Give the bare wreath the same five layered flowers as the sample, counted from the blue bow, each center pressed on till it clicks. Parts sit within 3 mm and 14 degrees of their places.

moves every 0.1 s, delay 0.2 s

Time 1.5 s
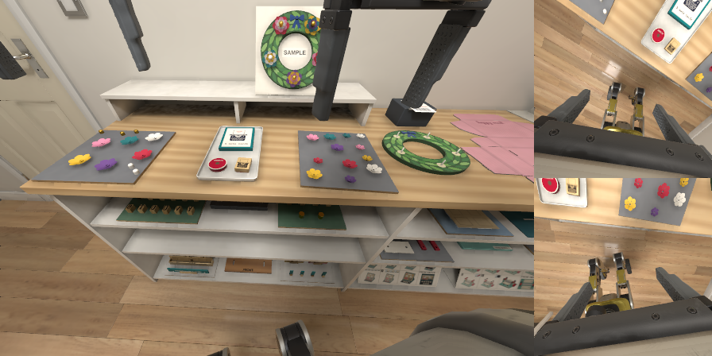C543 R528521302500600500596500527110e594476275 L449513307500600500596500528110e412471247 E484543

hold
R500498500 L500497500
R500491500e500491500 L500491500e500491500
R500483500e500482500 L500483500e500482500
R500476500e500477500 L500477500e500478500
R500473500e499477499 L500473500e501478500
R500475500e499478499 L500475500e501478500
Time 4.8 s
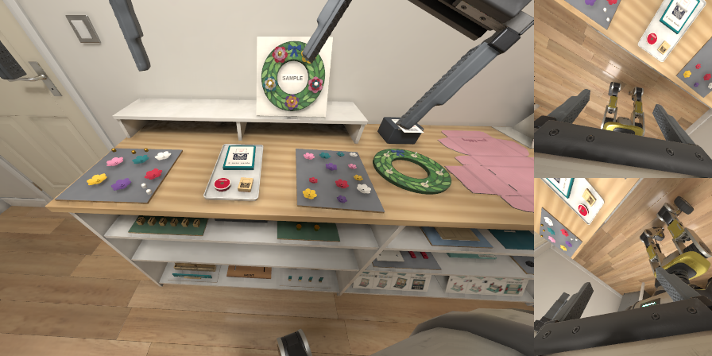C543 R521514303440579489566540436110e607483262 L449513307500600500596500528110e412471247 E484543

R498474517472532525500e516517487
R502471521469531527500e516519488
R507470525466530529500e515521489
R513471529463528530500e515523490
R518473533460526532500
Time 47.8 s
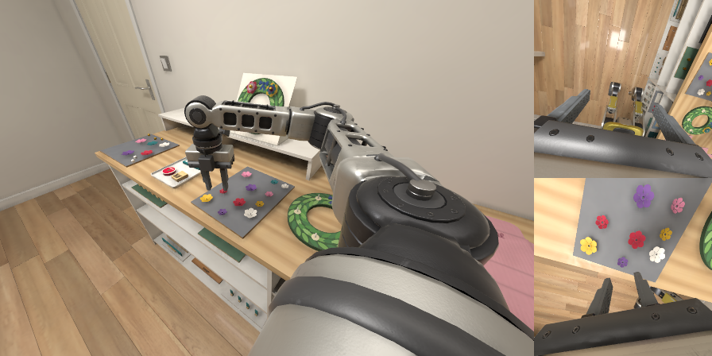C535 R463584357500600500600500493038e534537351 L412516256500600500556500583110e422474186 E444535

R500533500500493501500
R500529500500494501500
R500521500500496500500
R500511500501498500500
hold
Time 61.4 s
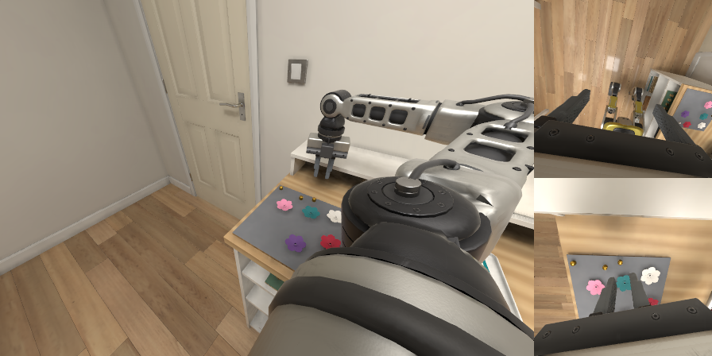C535 R543583372500600500595500468024e590526317 L412516256500600500556500583110e422474186 E444535

B505500500
hold
hold
hold
hold
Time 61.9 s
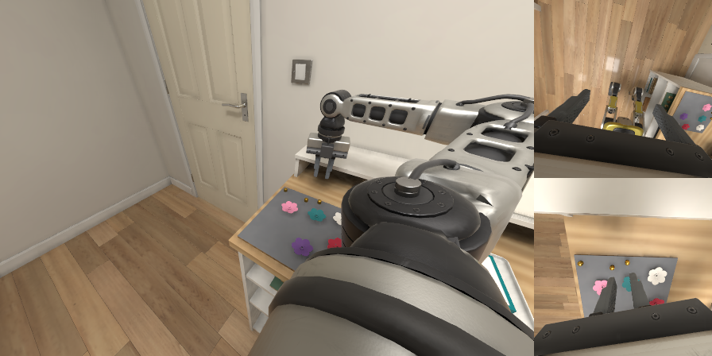C535 R543583372500600500595500468024e590526318 L412516256500600500556500583110e422474186 E444535

R501510499
R503521497
R505530496
R505534496
R504531496
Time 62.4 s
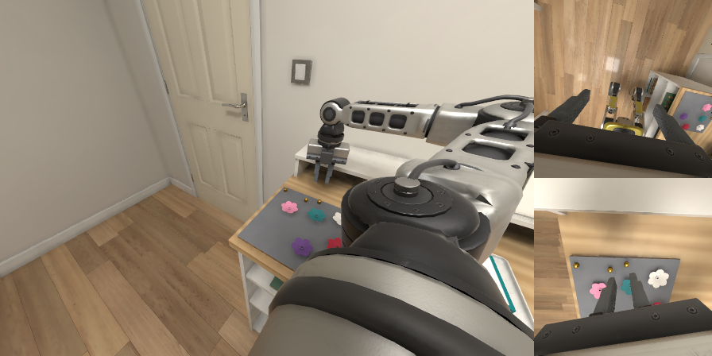C535 R544591371500600500595500468024e591526317 L412516256500600500556500583110e422474186 E444535

R503522497
R502511499
R501504500
hold
hold
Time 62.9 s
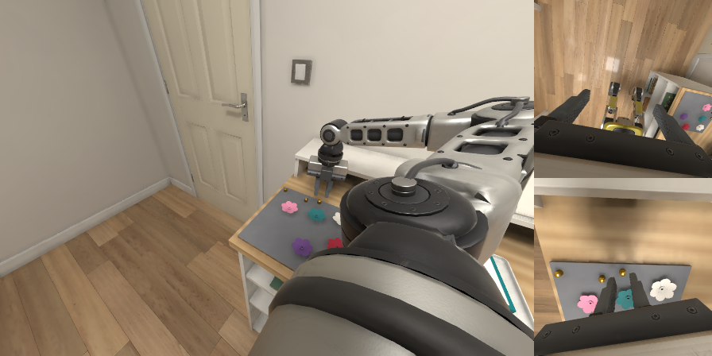C535 R545601370500600500595500468024e590526317 L412516256500600500556500583110e422474186 E444535

hold
R499507500
R499515500500501501500
R500517500
R500515500500500500500e498506504
R500509500e499504502
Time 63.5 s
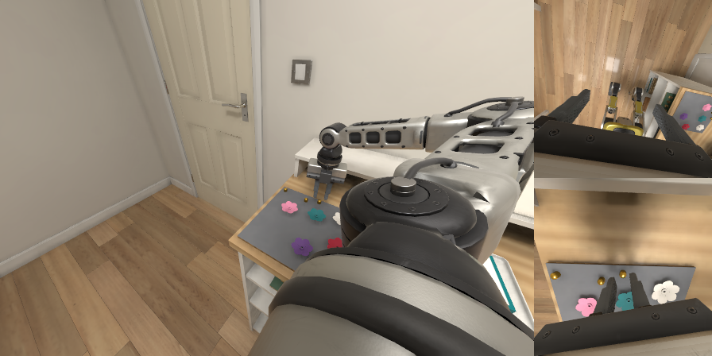C535 R545605370499600500594501467024e590526318 L412516256500600500556500583110e422474186 E444535

hold
R500500499
hold
R500500500
R500500501500500500476
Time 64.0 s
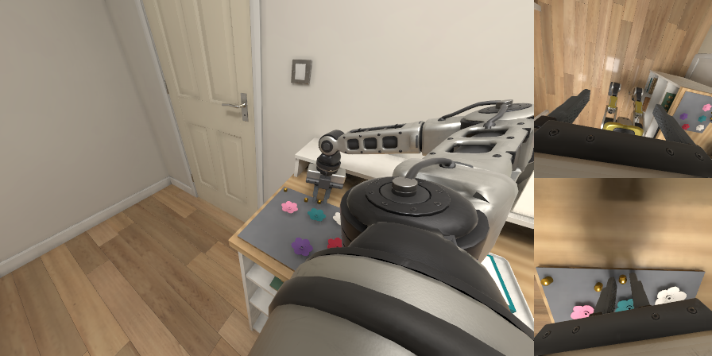C535 R545608370500600500594500467024e590527319 L412516256500600500556500583110e422474186 E444535

hold
R500500500
hold
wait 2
R500492500
R500483500
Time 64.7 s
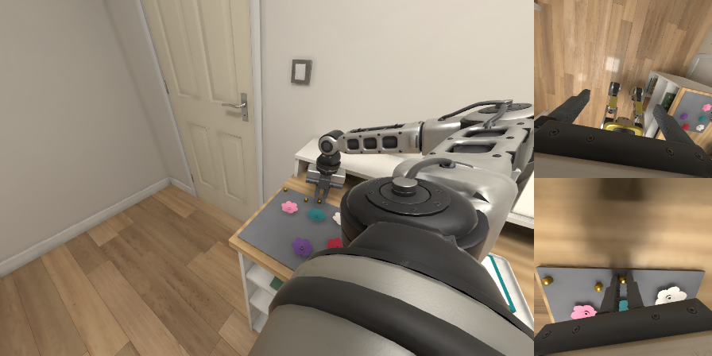C535 R545608370500600500594500467013e589527319 L412516256500600500556500583110e422474186 E444535

R500476499
R500473500
R500477500
R500483500
R500491500
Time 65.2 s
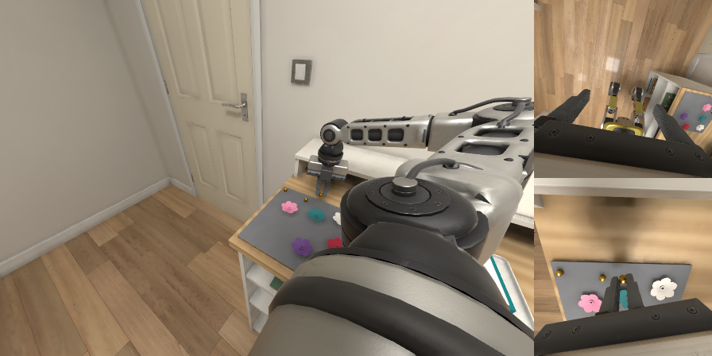C535 R545597370500600500594501467013e591526316 L412516256500600500556500583110e422474186 E444535

hold
hold
hold
B497500500
B493500500
B488500500
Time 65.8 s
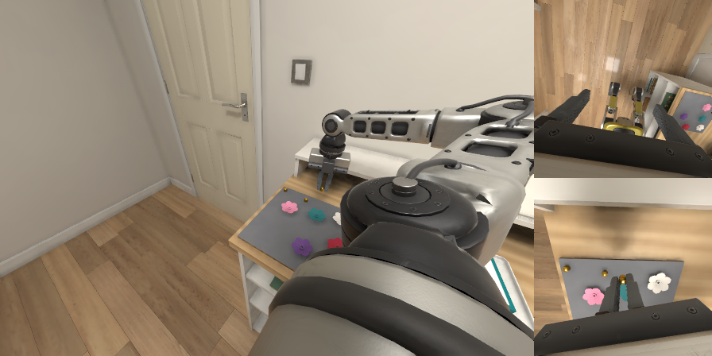C535 R545594370499600500594500467013e591525316 L412516256500600500556500583110e422474186 E444535

B484500500
B479500500
B474500500
B469500500
B465500500
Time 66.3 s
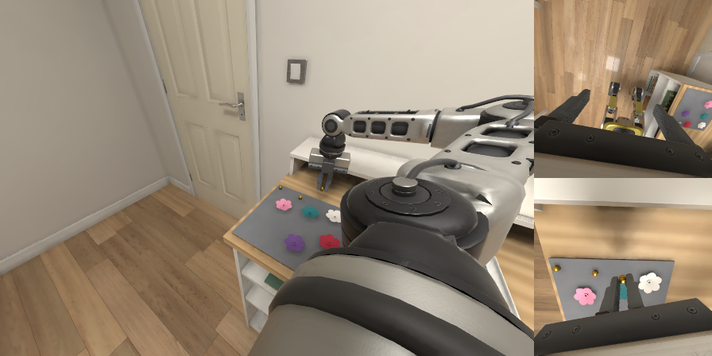C535 R545594370500600500594500467013e593525315 L412516256500600500556500583110e423474185 E444535

B461500500
B458500500
B454500501
B450500501
B446500500
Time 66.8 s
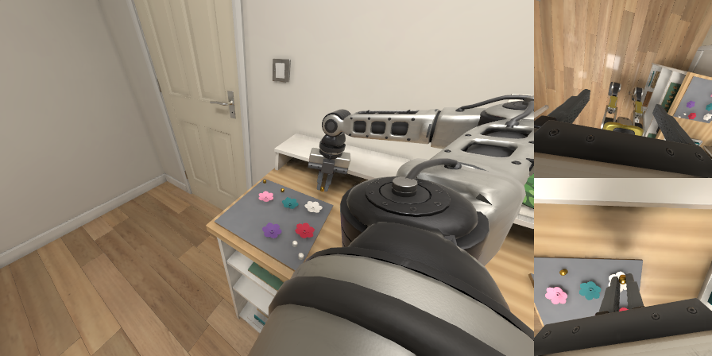C535 R545594370500600500594500467013e591525316 L412516256500600500556500583110e422474186 E444535

B442500500
B439500500
B437500500
B435500500
B432500500
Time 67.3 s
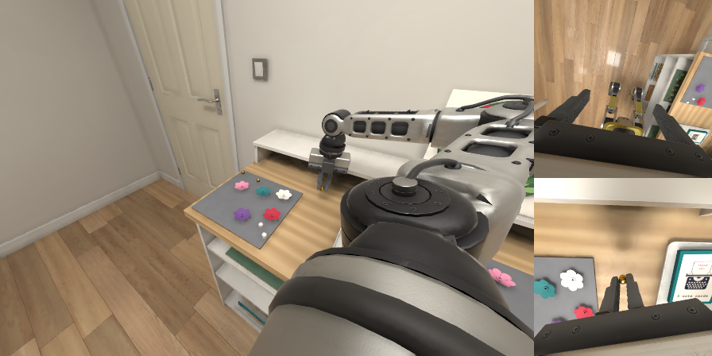C535 R545594370500600500594500467013e594525314 L412516256500600500556500583110e425474184 E444535

B430500501
B428500501
B427500500
B426500500
B425500500
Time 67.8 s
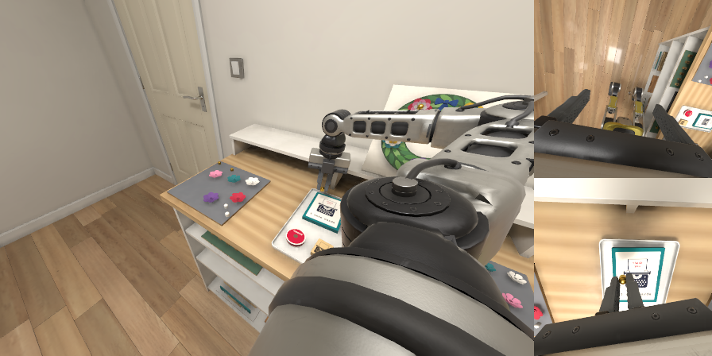C535 R545594370500600500594500467013e595525313 L412516256500600500556500583110e425474184 E444535

B424500500
B424500500
B425500501
B425500501
B426500500
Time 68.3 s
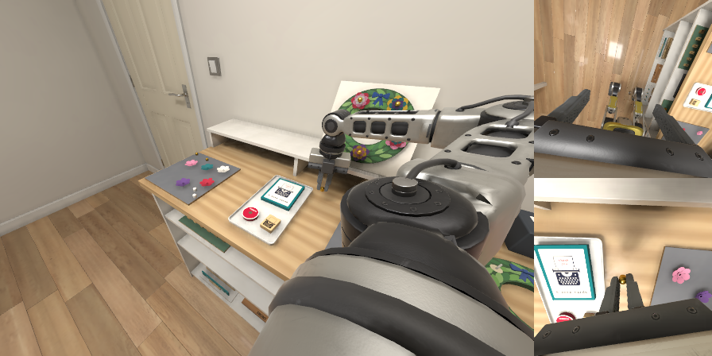C535 R545594370499600500594500467013e594525314 L412516256500600500556500583110e425474184 E444535

B426500500
B428500500
B430500500
B432500500
B434500501
